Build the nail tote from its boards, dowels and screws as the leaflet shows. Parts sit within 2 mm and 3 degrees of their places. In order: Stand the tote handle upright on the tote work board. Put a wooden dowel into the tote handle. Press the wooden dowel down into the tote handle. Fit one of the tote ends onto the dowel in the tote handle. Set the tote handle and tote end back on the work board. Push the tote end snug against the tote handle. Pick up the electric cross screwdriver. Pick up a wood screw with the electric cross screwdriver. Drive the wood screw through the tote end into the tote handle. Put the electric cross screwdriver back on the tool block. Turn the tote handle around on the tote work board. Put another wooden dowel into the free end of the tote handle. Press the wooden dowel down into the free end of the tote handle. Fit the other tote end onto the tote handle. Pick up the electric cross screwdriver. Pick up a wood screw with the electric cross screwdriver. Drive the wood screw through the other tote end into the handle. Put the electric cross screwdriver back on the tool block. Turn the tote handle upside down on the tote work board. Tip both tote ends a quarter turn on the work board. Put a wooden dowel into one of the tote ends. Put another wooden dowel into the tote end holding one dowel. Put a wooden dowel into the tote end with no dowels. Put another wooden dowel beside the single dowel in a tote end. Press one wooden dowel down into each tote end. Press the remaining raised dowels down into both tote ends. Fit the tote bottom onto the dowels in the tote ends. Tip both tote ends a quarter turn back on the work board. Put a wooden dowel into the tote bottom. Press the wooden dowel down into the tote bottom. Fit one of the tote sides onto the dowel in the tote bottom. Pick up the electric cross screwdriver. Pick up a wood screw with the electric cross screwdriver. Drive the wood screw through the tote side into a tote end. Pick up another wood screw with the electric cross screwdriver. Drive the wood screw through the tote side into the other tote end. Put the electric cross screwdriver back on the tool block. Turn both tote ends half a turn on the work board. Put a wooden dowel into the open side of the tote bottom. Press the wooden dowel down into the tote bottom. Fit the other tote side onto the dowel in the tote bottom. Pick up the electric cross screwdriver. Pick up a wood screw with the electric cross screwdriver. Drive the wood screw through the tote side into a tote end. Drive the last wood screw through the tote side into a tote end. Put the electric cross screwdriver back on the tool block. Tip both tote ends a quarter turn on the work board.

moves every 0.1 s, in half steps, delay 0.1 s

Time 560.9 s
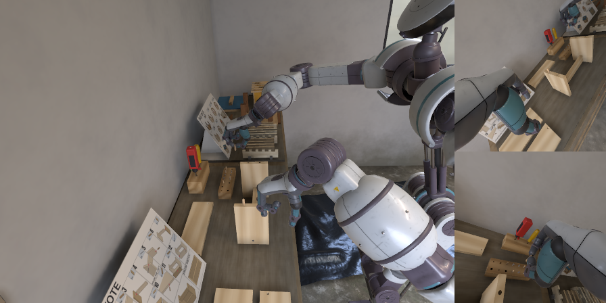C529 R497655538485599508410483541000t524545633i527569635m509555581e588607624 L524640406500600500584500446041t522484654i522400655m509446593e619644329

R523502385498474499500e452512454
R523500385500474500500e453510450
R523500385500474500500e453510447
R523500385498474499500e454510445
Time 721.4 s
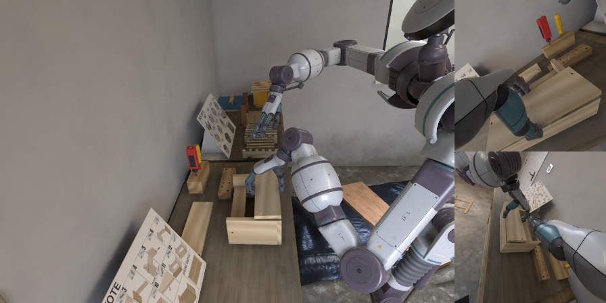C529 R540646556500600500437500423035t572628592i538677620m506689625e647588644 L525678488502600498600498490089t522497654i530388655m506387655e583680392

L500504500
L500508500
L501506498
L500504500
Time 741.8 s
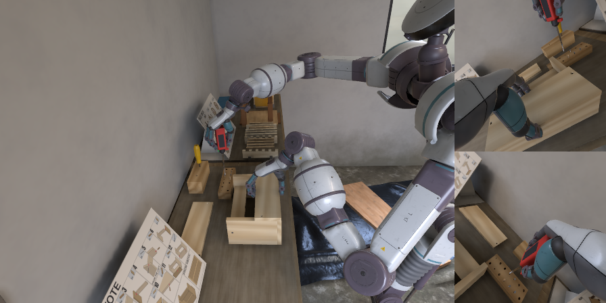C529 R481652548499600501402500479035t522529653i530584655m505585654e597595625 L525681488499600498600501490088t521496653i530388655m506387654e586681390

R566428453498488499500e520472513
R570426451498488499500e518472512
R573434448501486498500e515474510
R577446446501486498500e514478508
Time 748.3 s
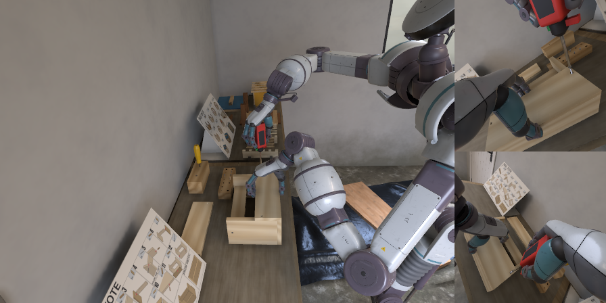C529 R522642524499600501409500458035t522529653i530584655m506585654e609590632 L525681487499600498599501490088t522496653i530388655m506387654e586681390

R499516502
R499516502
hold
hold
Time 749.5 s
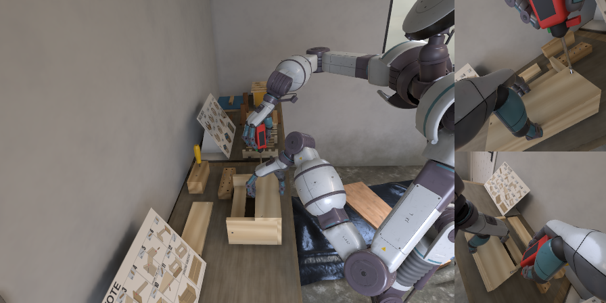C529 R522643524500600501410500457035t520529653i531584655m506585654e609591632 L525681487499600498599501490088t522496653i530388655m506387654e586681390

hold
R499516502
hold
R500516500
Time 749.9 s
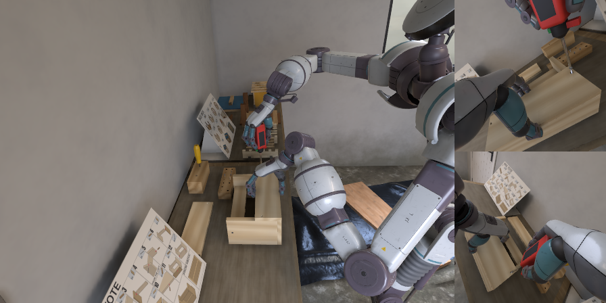C529 R522643524500600501410500457035t521529653i531584655m506585654e609591632 L525681487499600498599501490088t522496653i530388655m506387654e586681390

hold
R499516502
R499516502
hold
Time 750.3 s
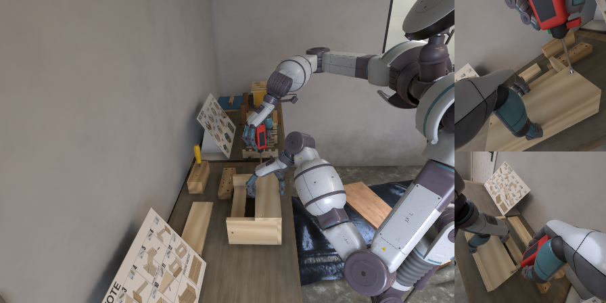C529 R522643524500600501410500457035t520529653i531584655m506585654e608591632 L525681487499600498599501490088t522496653i530388655m506387654e586681390

Rt508541486
hold
Lt502456495
R499516502
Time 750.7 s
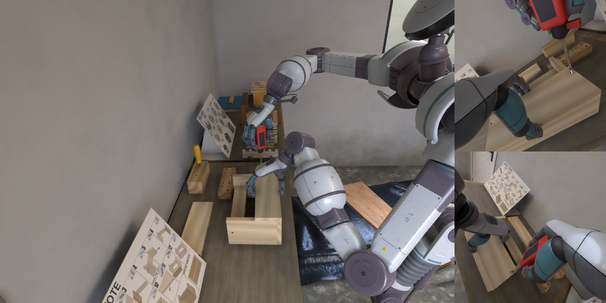C529 R522644524500600501410500457035t521529653i531584655m506585654e608591632 L525681487499600498599501490088t522496653i530388655m506387654e586681390

R499518502
hold
hold
Rt505541486
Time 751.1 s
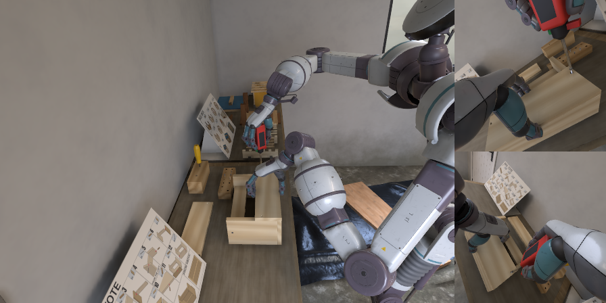C529 R522644524500600501410500457035t521529653i531584655m506585654e609591632 L525681487499600498600501490088t522496653i530388655m506387654e586681390

hold
R499518502
hold
hold
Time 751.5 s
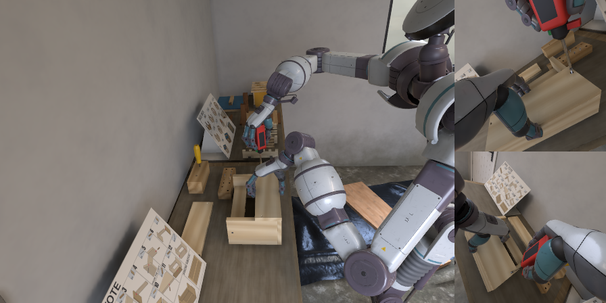C529 R522644524500600501410500457035t518529653i531583654m506586655e609591632 L525681487499600498600501490088t522496653i530388655m506387654e586681390

hold
R500518503
R500522503t510540486
R499524502
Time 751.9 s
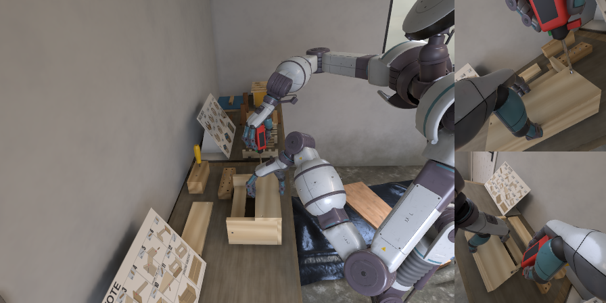C529 R522644524500600501410500457035t517529653i531583654m506586655e609591632 L525681487499600498600501490088t522496653i530388655m506387654e586681390

R499524502t508540486
R499524502
R500526503
hold
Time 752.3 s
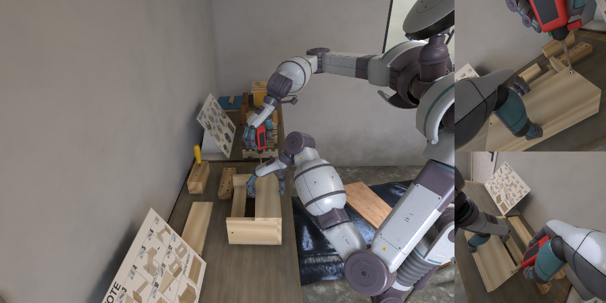C529 R522645523499600501410500457035t516529652i531583654m506586655e609592632 L525681487499600498600501490088t522496653i530387655m506387654e586681390

hold
hold
R499524504
R499524504
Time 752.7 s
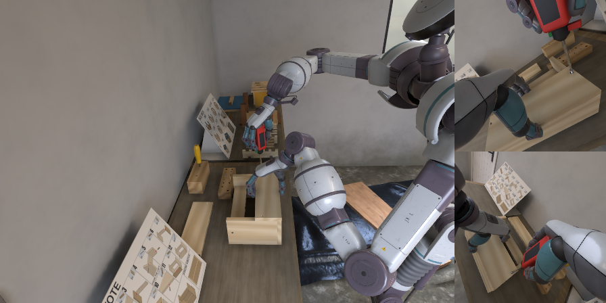C529 R522645523499600500410499457035t515529652i531582654m507587655e609592632 L525681487499600498600501490088t522496653i530387655m506387654e586681390

R500524503
R500524503
R500526503
hold
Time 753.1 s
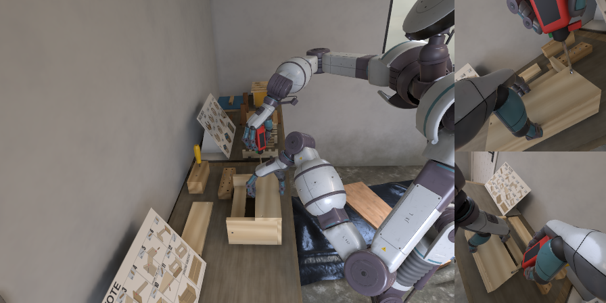C529 R522645523499600500410499457035t514529652i531582654m507587655e609592632 L525681487499600498600501490088t522496653i530388655m506387654e586681390

hold
hold
R499526504
hold
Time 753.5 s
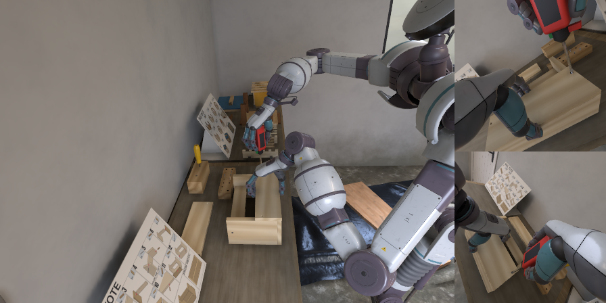C529 R522646523499600500410499456035t513529652i531582654m507587655e609592632 L525681487499600498600501490088t522496653i530388655m506387654e586681390

hold
hold
hold
R500526503
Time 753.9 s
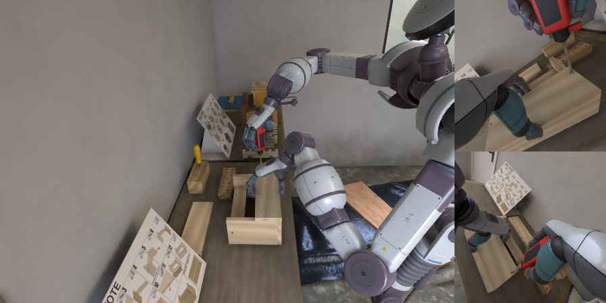C529 R522646523499600500410499456035t513529652i531582654m507587655e609592632 L525681487499600498600501490088t522496653i530388655m506387654e586681390

hold
hold
R499526504
hold
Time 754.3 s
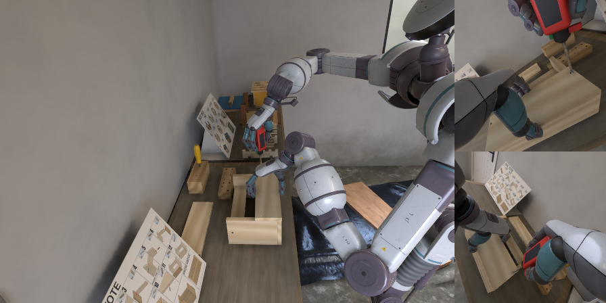C529 R522646523499600500410499456035t512529652i531581654m507587655e609593632 L525681487499600498600501490088t522496653i530387655m506387654e586681390

hold
hold
R501526506
hold
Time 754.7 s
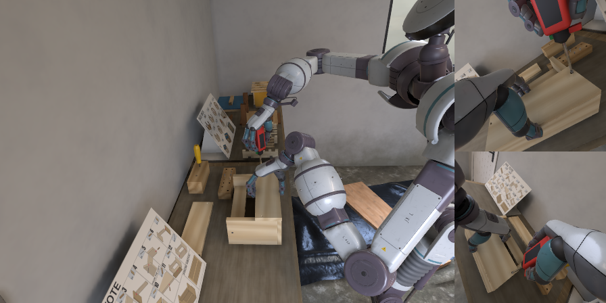C529 R522646523499600500410499456035t512529652i531581654m507587655e609593632 L525681487499600498600501490088t522496653i530388655m506387654e586681390

R500526503 Lt501456495
R500526503
hold
R499526504
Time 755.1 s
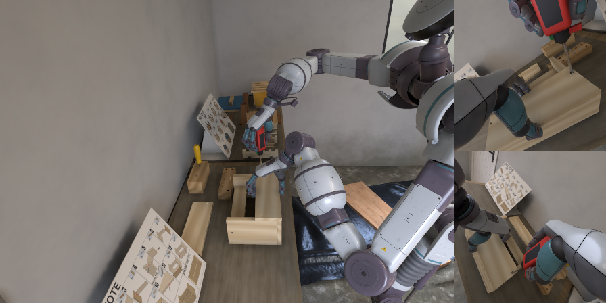C529 R522647523499600500410499456035t511529652i531581654m507587655e609593632 L525681487499600498600501490088t522496653i530388655m506387654e586681390

hold
R499528504
hold
R502526504
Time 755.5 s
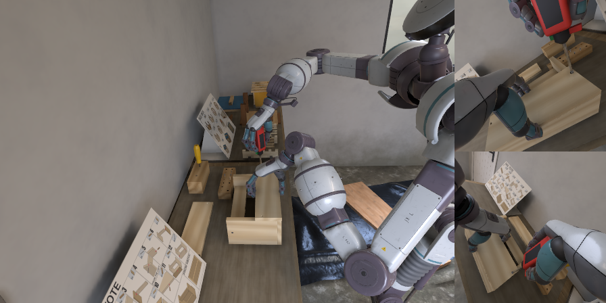C529 R522647523499600500410499456035t511529652i531581654m507588655e609593632 L525681487499600498600501490088t522496653i530388655m506387654e586681390

hold
hold
R499526504
R499528504
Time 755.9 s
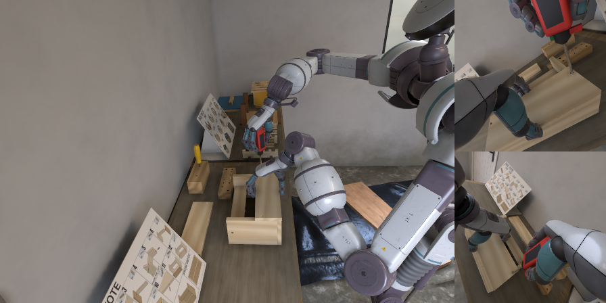C529 R522647523499600500410499456035t511529652i531581654m507588655e609593632 L525681487499600498600501490088t521496653i530388655m506387654e586681390

hold
hold
hold
hold
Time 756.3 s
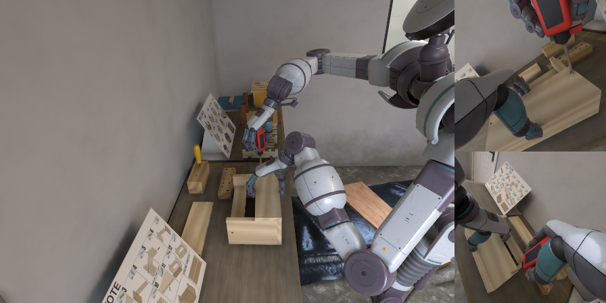C529 R522647523499600500410499456035t510529652i531580654m507588655e609593632 L525681487499600498600501490088t521496653i530388655m506387654e586681390

hold
hold
hold
R500528503
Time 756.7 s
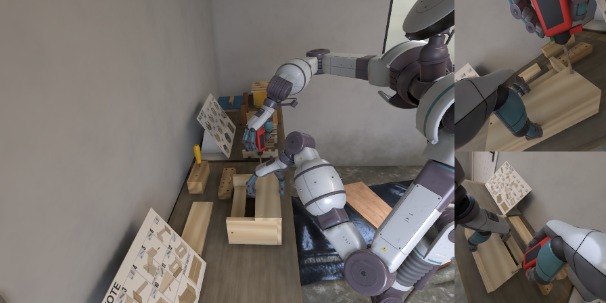C529 R522647523499600500410499456035t510529652i531580654m507588655e609593632 L525681487499600498600501490088t521496653i530388655m506387654e586681390

hold
hold
hold
hold
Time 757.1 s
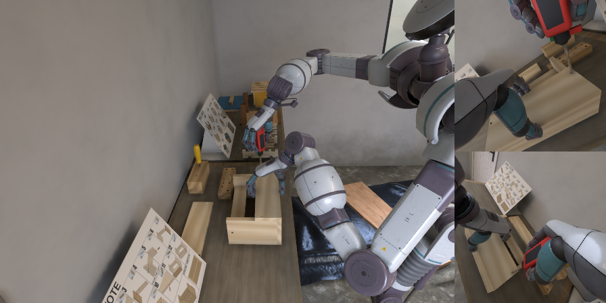C529 R522647523499600500410499456035t510529651i531580654m507588655e609593632 L525681487499600498600501490088t521496653i530388655m506387654e586681390

hold
hold
hold
R501528506
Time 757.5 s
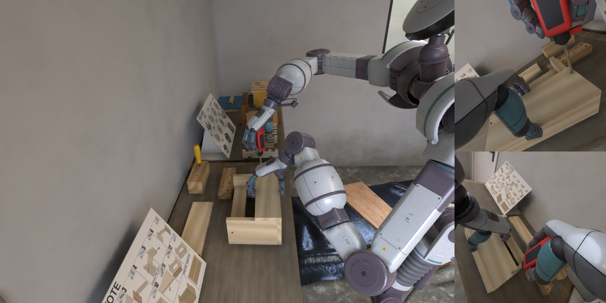C529 R522648523499600500410499456035t509529651i531580654m507588655e609593632 L525681487499600498599501490088t521496653i530388655m506387654e586681390

hold
hold
hold
hold
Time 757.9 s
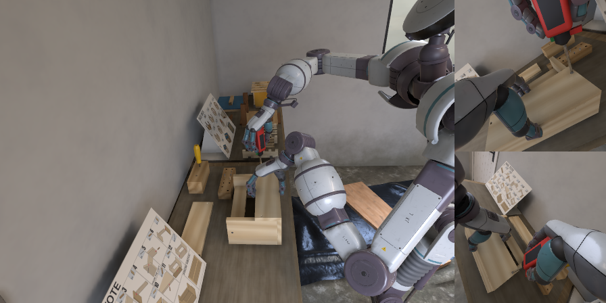C529 R522648523499600500410499456035t509529651i531580654m507588655e609593632 L525681487499600498599501490088t521496653i530388655m506387654e586681390

hold
R500528503
hold
hold
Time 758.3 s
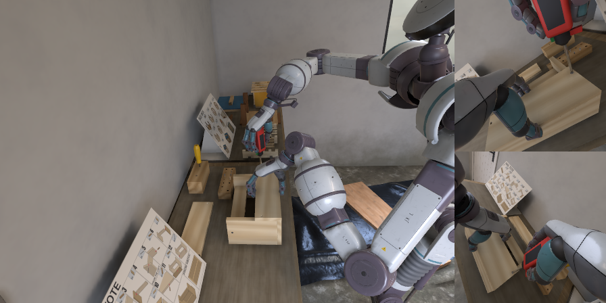C529 R522648523499600500410499456035t509529651i531580654m507588655e609593632 L525681487499600498599501490088t521496653i530388655m506387654e586681390

hold
hold
hold
hold
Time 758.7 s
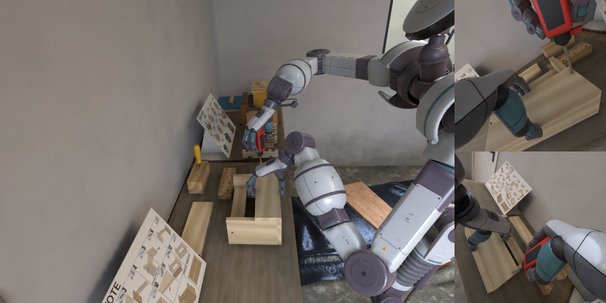C529 R522648523499600500410499456035t509529651i531580654m507588655e609593632 L525681487499600498599501490088t521496653i530388655m506387654e586681390

hold
hold
R499528504
hold
